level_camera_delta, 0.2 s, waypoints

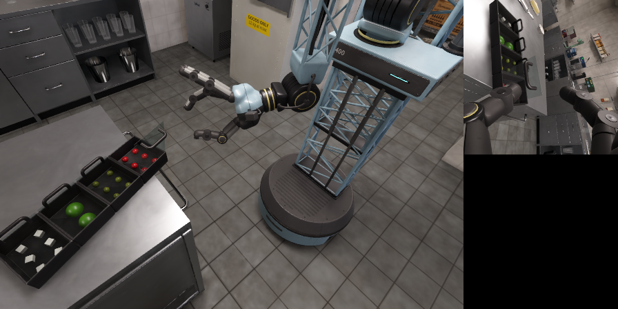R -76 428 487, -96 25 -16, -29 -86 41, 55, tips 0 -40 176, 30 125 157, 0 38 178, -30 125 157. Camera 679, 3 76 65, 100 -4 0

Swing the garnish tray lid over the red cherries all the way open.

done
